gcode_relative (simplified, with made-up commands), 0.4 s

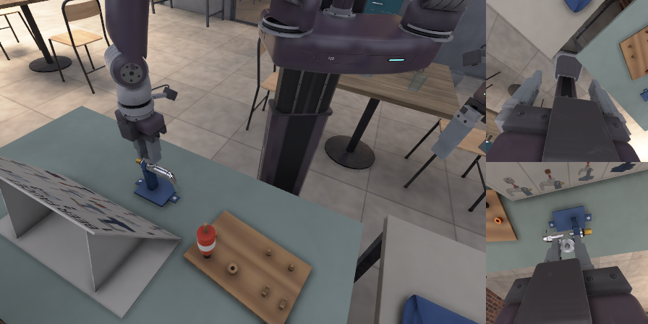R 215 -528 150, 0 0 -100, -57 -82 0, 28. L 406 83 309, 0 0 -100, 0 -100 0, 94. Base. Camera 689 -393 583, -70 15 -70, 14 99 7

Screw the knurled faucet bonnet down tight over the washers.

T1 G91 G1 X-1.5 Y1.0 Z-10.1 A0.0 B0.0 C0.0 S0.0
